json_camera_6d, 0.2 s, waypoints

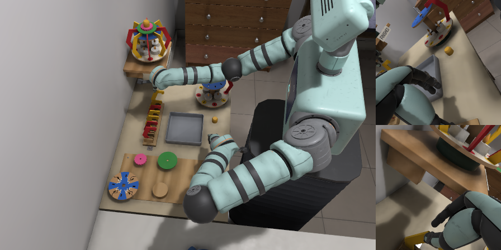R -147 -166 1286, -25 54 80, 11 -81 58, 5, tips 12 27 105, 13 52 106, 5 36 62. L 111 99 1149, 1 58 81, 27 78 -56, 65, tips 13 0 105, 18 -78 106, 4 -78 105. Base. Camera 1082, 0 -58 -81
{"right": {"position": [-0.147, -0.166, 1.286], "rotation": [-0.962, -0.231, -0.143, 0.107, -0.806, 0.582], "gripper": 0.005, "thumb": [0.012, 0.027, 0.105], "index": [0.013, 0.052, 0.106], "middle": [0.005, 0.036, 0.062]}, "left": {"position": [0.111, 0.099, 1.149], "rotation": [0.964, -0.221, 0.149, 0.267, 0.783, -0.561], "gripper": 0.065, "thumb": [0.013, 0.000, 0.105], "index": [0.018, -0.078, 0.106], "middle": [0.004, -0.078, 0.105]}, "base": [0.000, 0.000, 0.000]}

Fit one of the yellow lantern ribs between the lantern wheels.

{"right": {"position": [-0.146, -0.160, 1.295], "rotation": [-0.962, -0.231, -0.143, 0.107, -0.806, 0.581], "gripper": 0.000, "thumb": [0.012, 0.033, 0.105], "index": [0.014, 0.044, 0.106], "middle": [0.005, 0.036, 0.062]}, "left": {"position": [0.111, 0.099, 1.149], "rotation": [0.964, -0.221, 0.149, 0.267, 0.783, -0.562], "gripper": 0.065, "thumb": [0.013, 0.000, 0.105], "index": [0.018, -0.078, 0.106], "middle": [0.004, -0.078, 0.105]}, "base": [0.000, 0.000, 0.000]}
